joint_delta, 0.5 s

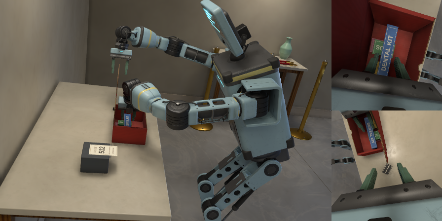R joints 123 23 -82 46 -76 95 -68, 665 -202 1045, -1 32 -95, 100 6 1, 57. L joints 104 15 -81 72 -92 73 -32, 588 0 881, 3 -36 -93, -100 -6 0, 43. Torso joints 408. Base. Camera 558 1504 1627, -9 -91 -41, -99 3 15

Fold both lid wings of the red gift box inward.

R499500500499500500499500 L564626476740412529618500 B500500500
